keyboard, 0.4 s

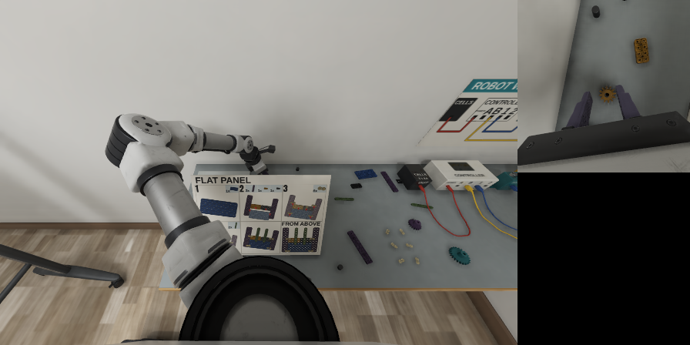R 29 638 549, 40 90 18, 40 1 -92, 42. Base. Camera 684, 0 76 65, 100 0 0

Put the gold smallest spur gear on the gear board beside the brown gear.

> d4 f17 s2 x40
